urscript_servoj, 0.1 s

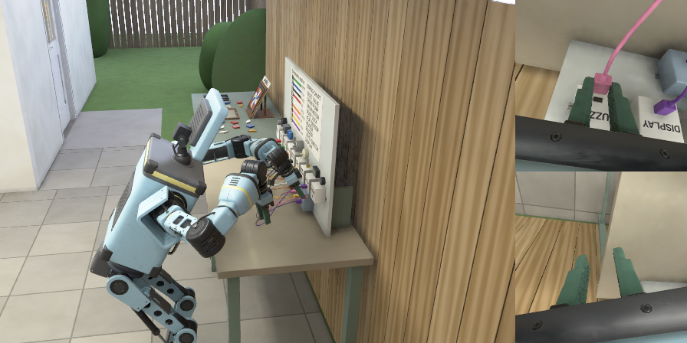R joints 153 70 -89 120 -69 101 -148, 411 -321 252, 20 8 -98, -37 93 0, 30. L joints 129 8 -83 80 -111 91 -109, 618 -12 185, 51 1 -86, -1 100 1, 19. Torso joints 379. Base. Camera 156 -1918 1160, 13 90 -41, 99 -14 0
servoj([2.6647, 1.2163, -1.5566, 2.0891, -1.2110, 1.7654, -2.5908]) # right
rq_move(186) # right
servoj([2.2430, 0.1330, -1.4502, 1.3921, -1.9455, 1.5826, -1.9027]) # left
rq_move(212) # left
set_torso([0.379])
set_base([0.000, 0.000, 0.0000])

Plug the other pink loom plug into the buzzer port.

servoj([2.2439, 0.1349, -1.4492, 1.3844, -1.9436, 1.5804, -1.9118]) # left
rq_move(255) # left
set_base([0.000, 0.000, -0.0002])
